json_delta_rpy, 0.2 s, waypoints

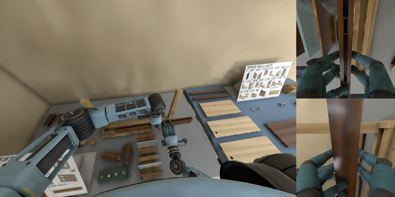R 379 -167 889, 100 -1 0, 0 0 -100, 42, tips 19 -29 131, 19 30 131, -19 30 131, -19 -28 131. L 385 -93 900, 1 -1 -100, 100 -1 1, 15, tips 19 15 130, 19 -16 131, -19 -16 131, -19 16 130. Base. Camera 129 -13 1467, 63 -10 -77, -16 -99 0

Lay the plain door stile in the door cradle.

{"right": {"position": {"x": -0.1, "y": -0.7, "z": 0.4}, "rotation": {"roll": 0.1, "pitch": 0.0, "yaw": 0.0}, "grip": 0.26, "thumb": {"thumb_x": 0.0, "thumb_y": 2.9, "thumb_z": -0.5}, "index": {"index_x": 0.0, "index_y": -5.5, "index_z": -1.5}, "middle": {"middle_x": 0.0, "middle_y": -5.5, "middle_z": -1.5}, "ring": {"ring_x": 0.0, "ring_y": 4.9, "ring_z": -1.5}}, "left": {"position": {"x": -0.2, "y": -0.1, "z": 0.3}, "grip": 0.00, "thumb": {"thumb_x": 0.0, "thumb_y": -24.8, "thumb_z": -12.9}, "index": {"index_x": 0.0, "index_y": 37.9, "index_z": -24.9}, "middle": {"middle_x": 0.0, "middle_y": 37.4, "middle_z": -24.7}, "ring": {"ring_x": 0.0, "ring_y": -37.2, "ring_z": -24.6}}}
